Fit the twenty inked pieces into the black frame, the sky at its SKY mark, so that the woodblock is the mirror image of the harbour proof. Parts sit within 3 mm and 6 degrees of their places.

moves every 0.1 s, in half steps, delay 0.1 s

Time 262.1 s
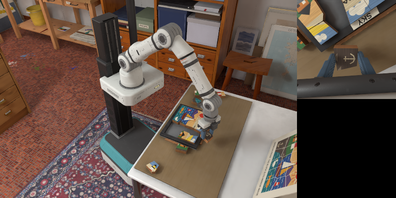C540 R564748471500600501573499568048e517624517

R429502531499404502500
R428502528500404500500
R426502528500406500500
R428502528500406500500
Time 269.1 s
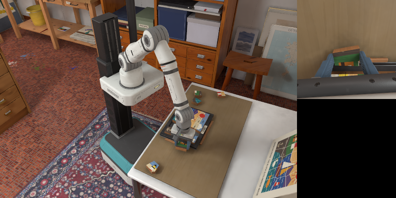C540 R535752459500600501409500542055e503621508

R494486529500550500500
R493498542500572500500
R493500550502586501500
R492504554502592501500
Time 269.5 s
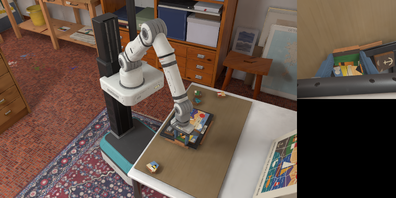C540 R534749466500600500434500575055e502616513

R492508554500594500500
R491510556500596500500
R492510554500594500500
R491512549502586501500
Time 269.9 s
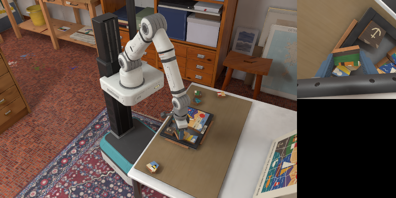C540 R532750477500600500498500600055e502613518

R493512542502574501500
R496510530500554500500
R497508520500532500500
R500506508501514498500
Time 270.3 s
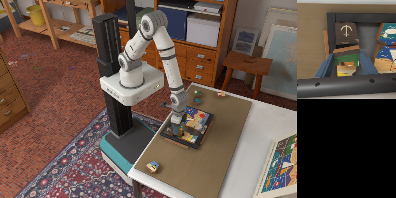C540 R531752485499600500544500590055e503612520

hold
R500502500500502500500
hold
hold
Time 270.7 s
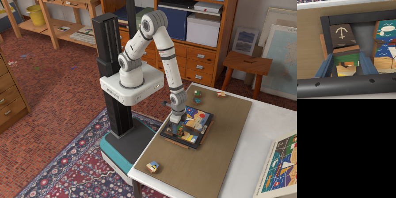C540 R531752486500600501548499588055e503612520

R500504500
R500510500
R499518502
R500524500
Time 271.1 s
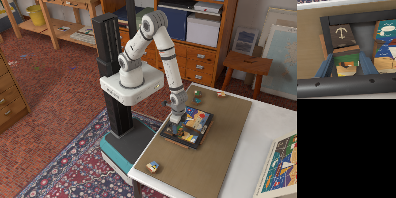C540 R531753486500600501548500588055e503613519

R499526498
R499524498
R499518498
R499514498
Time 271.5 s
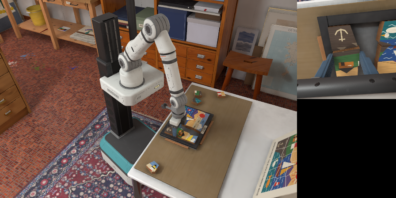C540 R530758485500600501548500588055e505616516

R499508498
hold
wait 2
R498502499500500500510
R498502499500500500508
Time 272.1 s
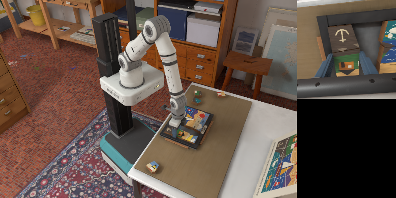C540 R530759485500600501548500588055e505617516

R500502500
hold
hold
hold
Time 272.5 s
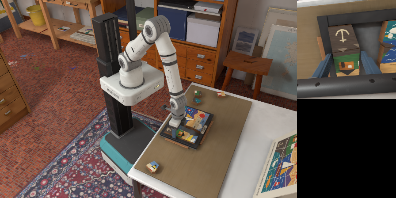C540 R530759485500600501548500588063e505617516

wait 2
R500488500
R498470499
R494458492498502499500
R486458482500504500500
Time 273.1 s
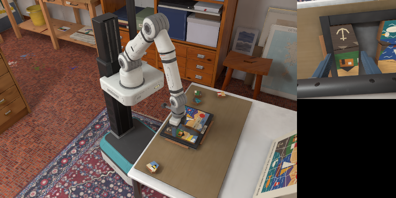C540 R529752484500600500548500587063e503613519

R476472460500506500500
R466488443500508500500
R457498428500512500500
R452502418500514500500
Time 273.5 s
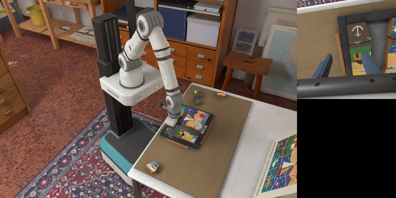C540 R523749473500600500553500585063e497612516

R449502414499514502500
R449502414499514502500
R448504415500514500500
R448506415500514500500
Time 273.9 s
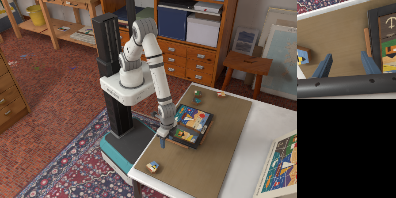C540 R511749453500600501563499578063e490617506

R448510415500514500500
R448514415499514502500
R453514423499512502500
R460514435498510499500
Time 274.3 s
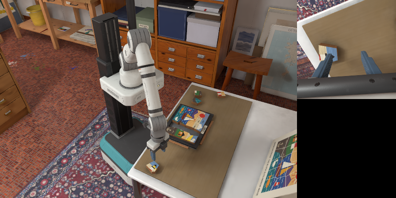C540 R502751438500600502569499572063e484624497

R473512453498508499500
R483508472
R493504488
hold
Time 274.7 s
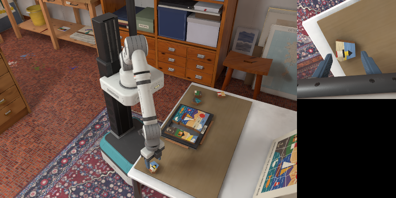C540 R498753431500600501572499569063e482628493

R501502498
hold
R500504500
R499518502
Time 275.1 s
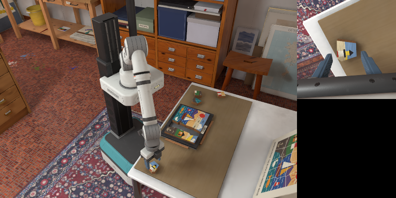C540 R498753430500600501572500570063e482628493

R500532500
R498538499
R498534499
R500520500
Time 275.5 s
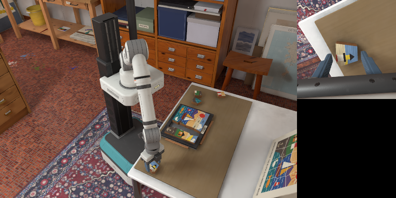C540 R498760431500600501572499570063e483632490

hold
hold
R499502502500500500474
hold
hold
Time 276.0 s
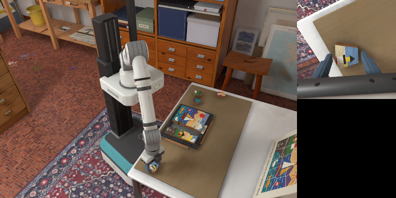C540 R498760431500600501572500570057e483632490

hold
hold
hold
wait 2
R500484500
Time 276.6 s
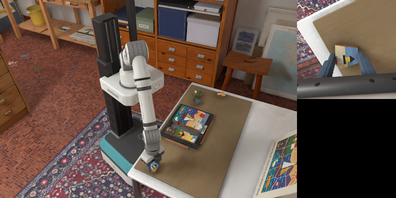C540 R498760431500600501572500570048e483632490

R500464500
R503448505500502500500
R509446511500506500500
R527464524500516500500
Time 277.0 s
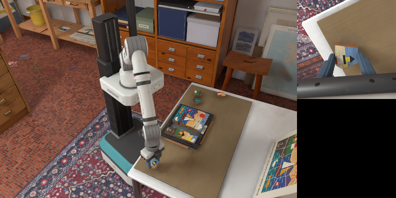C540 R499751432500600501573500568048e482626495

R543486539500526500500
R561500556502538501500
R573502568502546501500
R578502573500550500500
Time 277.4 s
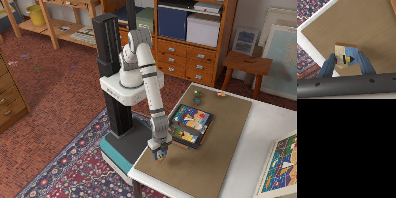C540 R511749442499600501588500547048e489622501

R579502573501550498500
R581502576501552498500
R581502576501552498500
R581504574500552500500
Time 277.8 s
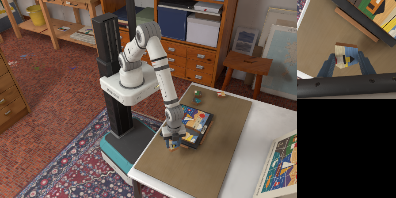C540 R527749458500600500599500511048e498618509

R579506573502552499500
R579510575502550499500
R579510573501550498500
R573512568500546500500
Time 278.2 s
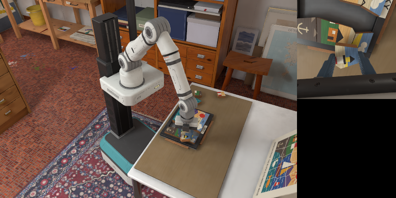C540 R544750474500600501597501474048e508618516

R561512558502540501500
R543510541502528499500
R527508524501518498500
R514504510
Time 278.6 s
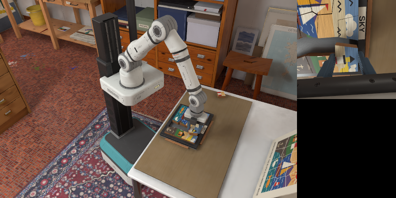C540 R554752483500600501588501453048e514619521

R505502504
R500502500500500500500
R498502499
hold
R500504500
R500508500
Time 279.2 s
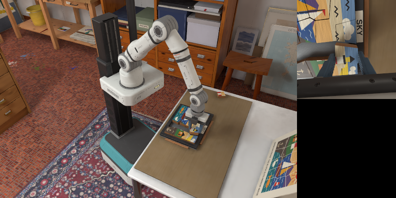C540 R555752484500600501588501452048e515619521

R500518500
R500524500
R500526500
R500524500501500498500
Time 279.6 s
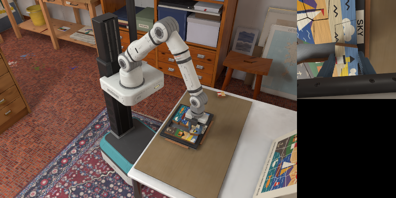C540 R555756484500600501588501452048e516622519

R501520498
R500514500
R500508500
hold
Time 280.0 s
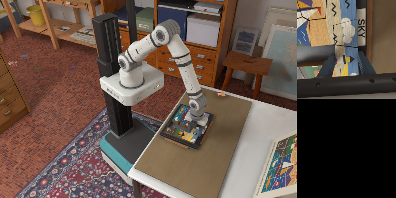C540 R555759484500600501588501452048e517623518

hold
R500504500502500501510
R500504500500500500508
hold
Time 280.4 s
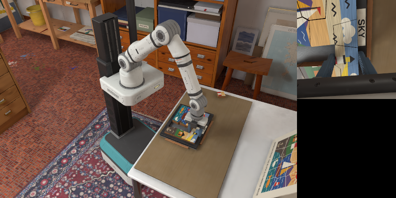C540 R555759484500600502588501452058e517623518

hold
hold
hold
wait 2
R500486500
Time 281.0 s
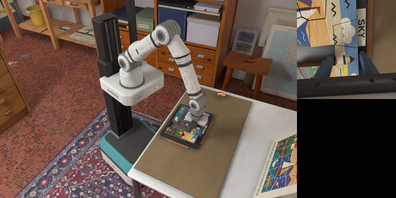C540 R555759484500600501588501452056e517623518

R499470502
R501458513500494500500
R503456526500486500500
R507470550500474500500
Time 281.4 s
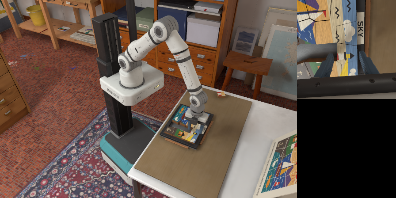C540 R555751486500600501590500456056e514618523

R511488573500462500500
R514500593500450500500
R515502606500444500500
R514502609500442500500
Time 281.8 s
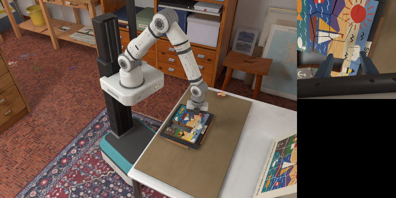C540 R558749504500600501599500489056e516613533

R516504610500442500500
R516506610500442500500
R516508610500442500500
R516508610500442500500
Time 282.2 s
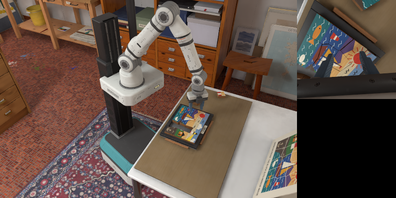C540 R561750528500600500595500532056e519610545

R516512608502442501500
R514514599502448501500
R512514584500456500500
R508510560500468500500
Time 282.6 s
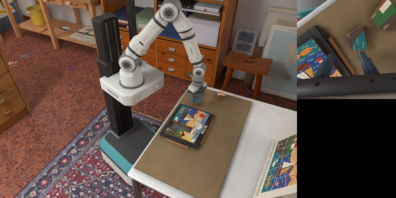C540 R564752548499600500576501565056e523611557

R506508537502480501500
R504506518502492501500
hold
hold
